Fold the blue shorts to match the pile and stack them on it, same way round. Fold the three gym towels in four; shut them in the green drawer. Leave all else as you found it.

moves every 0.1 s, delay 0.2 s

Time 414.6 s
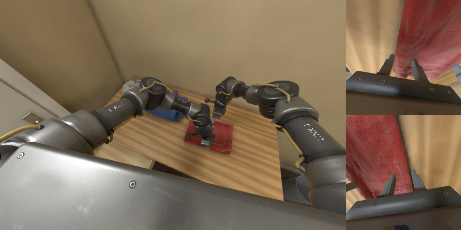C556 R567675359496599489534511593041e582573315 L553674314535593496531492595047e475582332 E512556

R500502500 L499502500500500502500
R500504500 L499505500501500503500
R500506500 L499507499502500505500
R500506500501500500500 L498508499503500506500
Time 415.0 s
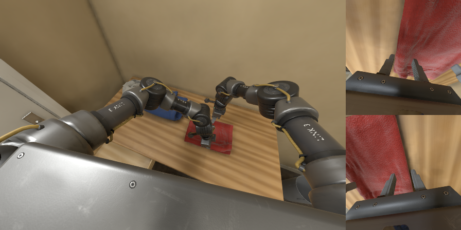C556 R567676359496599490534511593041e582573315 L553675315535594497531492595047e475582332 E512556

R500507499 L497508500503500507500
R500507499 L497509500502500507500
R500508500 L498509500502500507500
R499507500 L498508500503500507500
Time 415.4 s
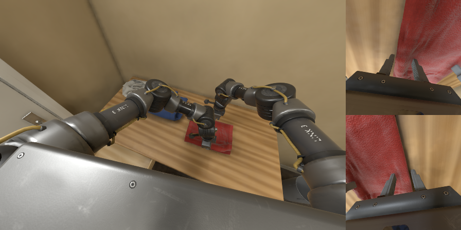C556 R567678359496599490534510593041e581575315 L552678314527596500532491594047e480583329 E512556

R500506500 L498506500502500506500
R500505499 L498505500502500504500
L499503499501500502500
hold
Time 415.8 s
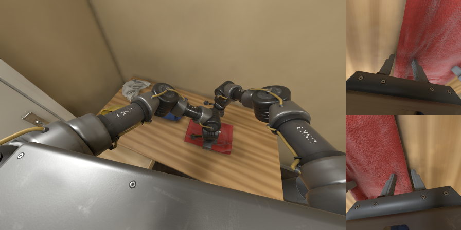C556 R567681359496599490534510593041e579577314 L551681315518598503533491594047e486583324 E512556

hold
hold
R500501500 L500500500
R500502500 L500502500
R499503500 L500503500
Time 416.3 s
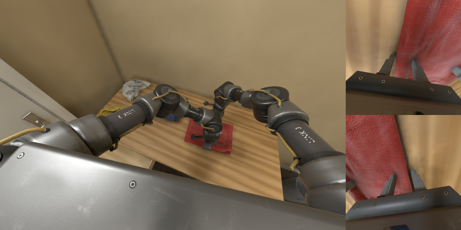C556 R567682358496599490534510593041e579578314 L551682314516599504533491594047e488583323 E512556

R499503500
R500503499 L500502500
R500503499 L501503500
hold
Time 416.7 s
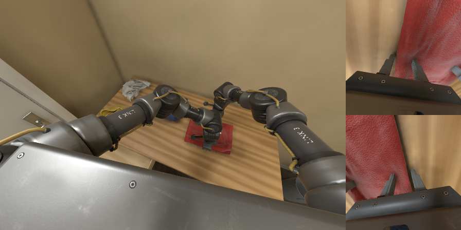C556 R567683359497599490534510593041e578579314 L551683315516599504533491594047e488584323 E512556

hold
R500503500
L500502500
hold
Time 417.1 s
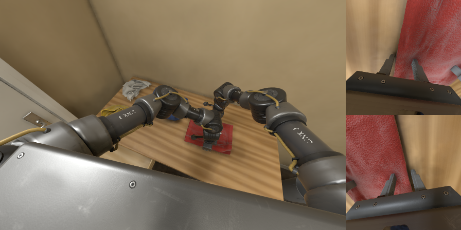C556 R567683359497599490534510593041e578579314 L551683315516599504533491594047e488584323 E512556

hold
R500503499500500500497 L500502501499500500495
L501502501
R500503498500500501492 L501503502500500500491
R499503498499500501500 L501503502
R500503499499500500494 L501502501501500500492
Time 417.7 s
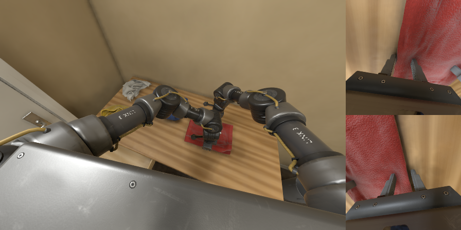C556 R567683358496599490534511593039e578579314 L551683315516599504533491594042e488584323 E512556

R500503499499500500500 L501502502
R500503500499500500495 L500503501500500500494
R500503500499500501500 L501503501501500499500
R501503500499500501494 L500503501501500499493
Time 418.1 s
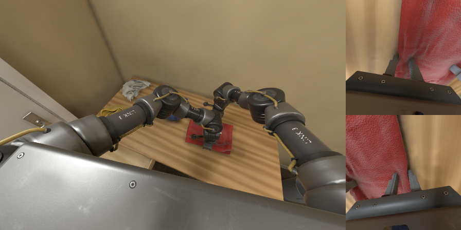C556 R567683358496599488534513593027e577580314 L552683316517598506533489594031e488584323 E512556

R500503499498500500500 L500503501501500499500
R500503500498500500493 L500503500501500500493
R500503500498500501500 L500503501502499500500
R500504499498500501492 L500504500502499500492
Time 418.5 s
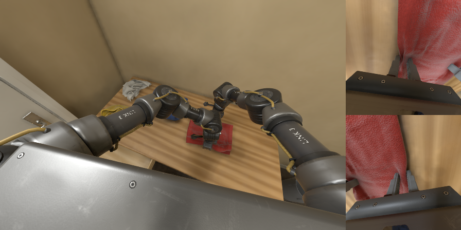C556 R566683357495599485534516593016e574581315 L552683317518598509532485593016e488584323 E512556

R500503499497500501492 L500503501502500499492
R501503500497500501493 L500504499502500499495
R501503501499500500493 L500504499501500500495
R501503501500500500494
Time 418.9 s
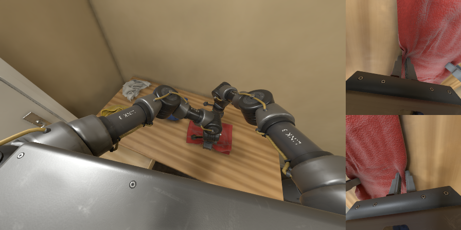C556 R566683356493598482533520592013e570582315 L553683318519597513531481593010e488584324 E512556

hold
R501504502 L499503498
hold
hold
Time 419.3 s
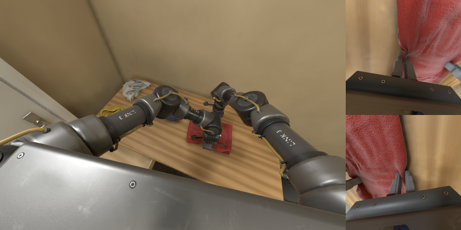C556 R566683356492598480533522592012e568584315 L553683318519597515531480593008e488584323 E512556

hold
hold
R501500501 L499500499
R501496501502500499500 L499496499498500500500e495501503
R501491501 L500491499e495501503
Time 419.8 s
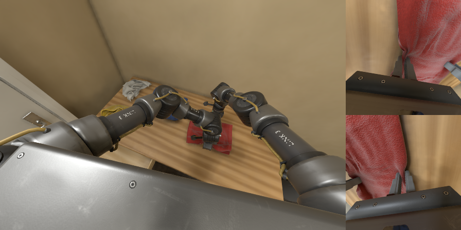C556 R566683356492598480533522592012e567584314 L553683318520597515531480593007e488584323 E512556

R501486501502500499500 L500487499497501501500e496498504
R501482500503500499500 L499484499
R501479500504501499500 L499482499497501501500
R500477500503501499500 L499479499
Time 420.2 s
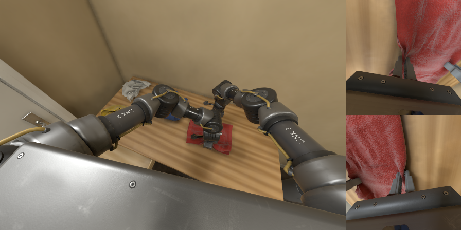C556 R566680355493598481533520592010e574579315 L553679318519597513531482593007e486584324 E512556

R499475501503501499500 L498476500497501501500
R498472501503502499500 L495473501498502501500
R497469500502503499500 L492471501499503502500
R496467499502504499500 L491468501499504502500
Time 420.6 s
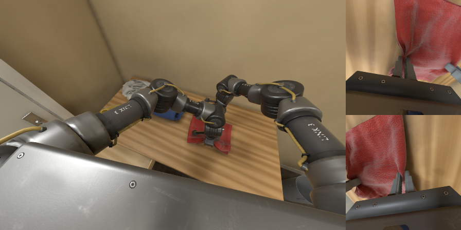C556 R566670355495599486535515593009e587569315 L552669319518598509533485593007e484577328 E512556

R495465498502505499500 L490467500499505502500e495471511
R496465499502505499500 L489467501499506502500e494469511
R496466500502505499500e510474499 L489468501499505502500e492471510
R496470499501505500500e507473499 L491471501499505502500e492479508
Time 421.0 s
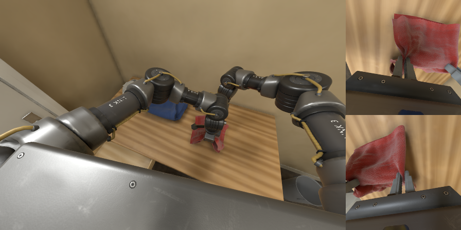C556 R564658355495599488539512591009e592562314 L549658319517598507537487592007e483570332 E512556

R496473499501504500500e505476499 L491475501499504502500e495481506
R497477499501503500500 L493479501499503501500
R498482500501502500500 L495483501499502501500e495483504
R499490500 L497490500e498487502
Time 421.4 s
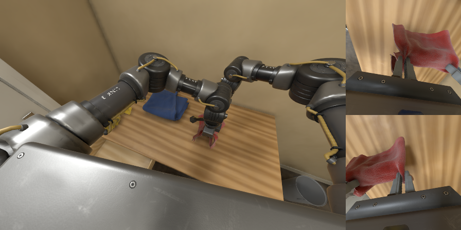C556 R562646354495599491545510589009e596552314 L545646320515599506544488589007e480560335 E512556

hold
L500500500500501500500
R500499501 L500500500
hold
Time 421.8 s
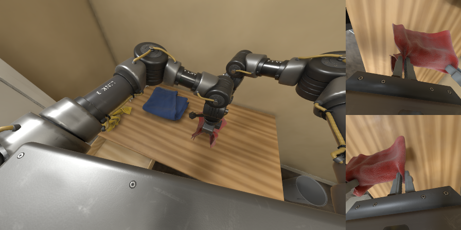C556 R562641354495600491546510588009e597549313 L543640320515599505545489589007e479554336 E512556

hold
hold
hold
hold
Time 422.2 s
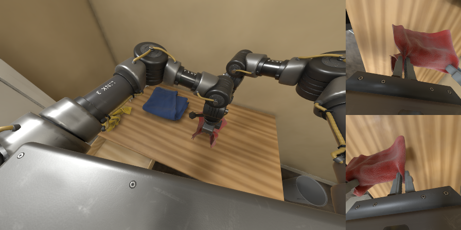C556 R562641354495600491546510588009e597549313 L543640320515599505546489588007e479554336 E512556

hold
hold
hold
hold
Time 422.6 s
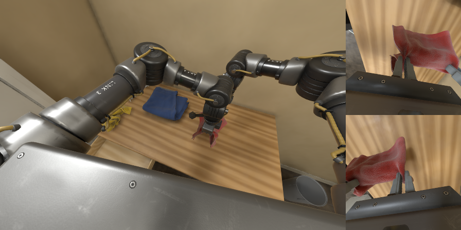C556 R562641354495600491546510588009e597549313 L543640320515599505546489588007e479554336 E512556

hold
hold
hold
hold
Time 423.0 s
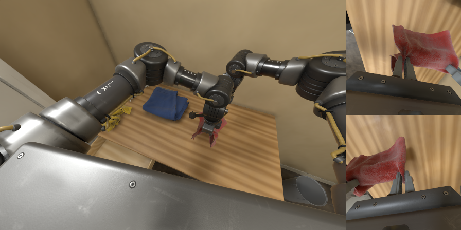C556 R562641354495600491546510588009e597549313 L543640320515599505546489588007e479554336 E512556

hold
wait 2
R497498499500503499500 L495498502500503501500
R494496498500505499500e498493502 L489496504500505501500
R490493497501508499500e498488501 L483494506501508501500
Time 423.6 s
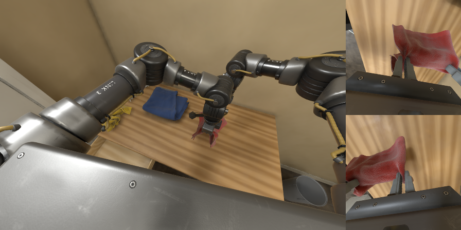C556 R562641354495600491547510588009e597549313 L543640320515599505546489588007e479554336 E512556

R488492496501511500495 L480492507501511501500
R486491495500514500500 L477491509501514501500
R486490495500515500500e498493500 L476490510501516501500
R485490495500516499500e496487501 L474490511501516501500
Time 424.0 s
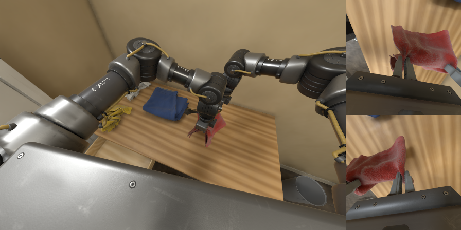C556 R558639353495600493558508581009e596546313 L536639323514599504557489581007e474552339 E512556

R484489495500516499500 L472489511501516501500
R483488494500516499500 L471488512502516502500
R483489494500516500500e496493501 L472489511502516502500
R484489495501516500500e494488501 L473489511501516501500
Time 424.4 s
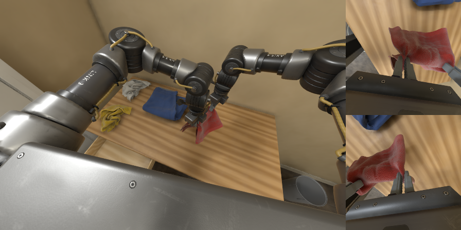C556 R551634351495600495575508566007e594542314 L525634327514599503574488566007e463547343 E512556

R485489495501516499500e494488501 L473489511501516501500
R484490494500516499500 L472489512501516502500
R483488495500516500500 L472489511502516502500
R484489494500516500500e493491501 L472490511502517501500
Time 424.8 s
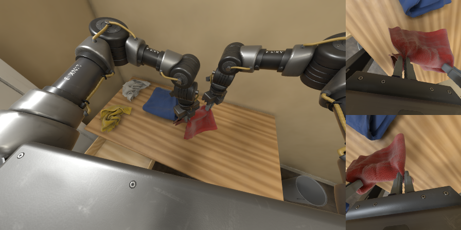C556 R545630349495600497588506547007e592539314 L514630332512599502587488547007e451542346 E512556

R486490495501515499500e491487501 L474490511501516501500
R487491495500514499500e491489501 L476490510501514502500
R488491496500512500500 L479491508501512502500
R490493496500510500500 L483493507501510501500
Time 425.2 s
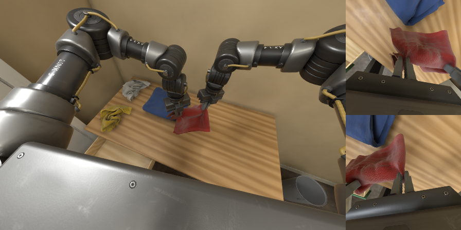C556 R538626347495600499596505526007e589536315 L503626337511599501596489526007e440538347 E512556

R492495497500507500500 L487495505501507500500
L493497503500504500500
R499499499 L497499501500502501500
hold
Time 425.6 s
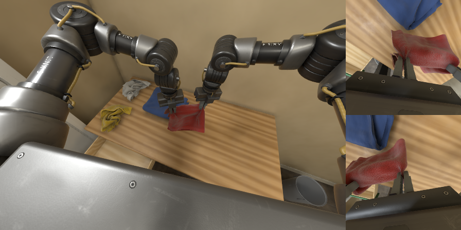C556 R534623345495600499599505514006e587534315 L496623340511599501598489514007e433535347 E512556

hold
hold
hold
hold
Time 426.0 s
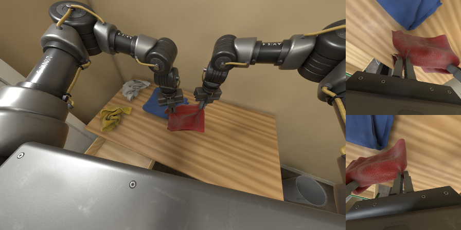C556 R534623345495600499599506514006e587534315 L496623340510600501599490513007e432534347 E512556

B500500505
B500500512
B500500522
B500500530
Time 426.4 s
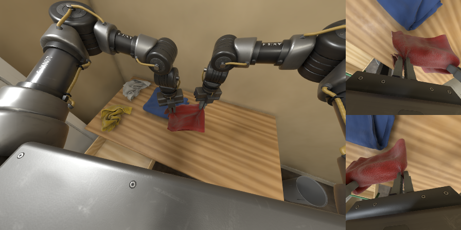C556 R534623345495600499599506514006e587534315 L496623340510600501599490513007e433534347 E512556

R498499501 L497500500 B500500537
B500500545
B500500551
B500500557
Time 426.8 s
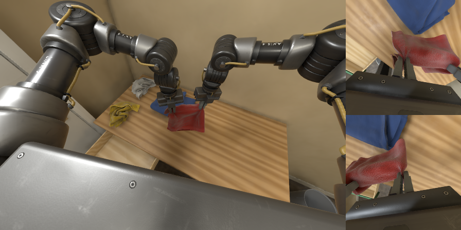C556 R534623345495600499599506514006e588534313 L496623340510600501599490513007e434534348 E512556

R500500499 B500500563
R499500500 L498499499500499500500 B500500568
B500500573
B500500578
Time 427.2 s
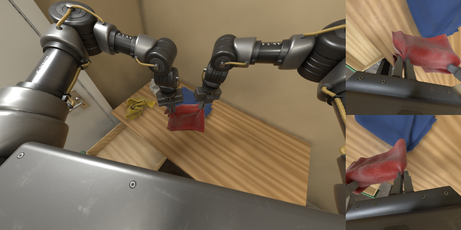C556 R534623345495600499599506513006e589534313 L496623340510600501599490513007e435534348 E512556

B500500581
R500499499 B500500582
L499500499 B500500583
B500500583
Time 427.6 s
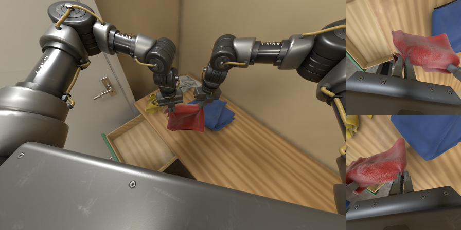C556 R534623345495600499599505514006e589534312 L496623340510599501599490513006e436534348 E512556

B500500584
B500500581
B500500579
B500500577
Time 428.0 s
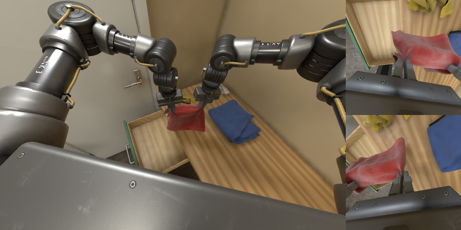C556 R534623345495600499599505514006e586534315 L496623340510599501599490513006e432534346 E512556

B500500574
B500500568
B500500564
B500500557
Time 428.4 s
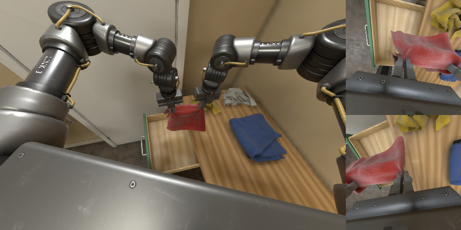C556 R534623345495600499599505514006e586534315 L496623340510599501599490513006e432534347 E512556

B500500550
R502500499 L501499500 B500500543
B500500535
B500500529
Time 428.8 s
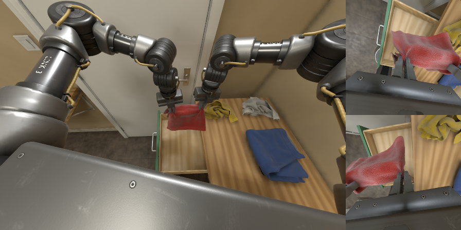C556 R534623345495600499599505514006e588534314 L496623340510599501599490513006e434534348 E512556

L501500499 B500500520
R502500500 B500500512
L501500499500500500500
hold
